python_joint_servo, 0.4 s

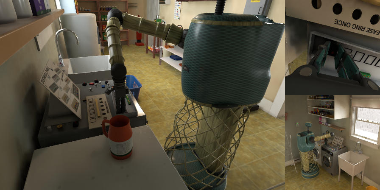R joints 108 29 56 120 92 61 -92, 590 -32 31, 0 -1 -100, -4 -100 1, 25. Torso joints 668. Base. Camera 718 813 573, -26 -84 -47, -96 29 1
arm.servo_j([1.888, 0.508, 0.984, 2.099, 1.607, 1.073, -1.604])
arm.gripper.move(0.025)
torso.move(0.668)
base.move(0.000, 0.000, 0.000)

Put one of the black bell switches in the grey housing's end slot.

arm.servo_j([1.889, 0.509, 0.983, 2.100, 1.603, 1.071, -1.603])
arm.gripper.move(0.035)
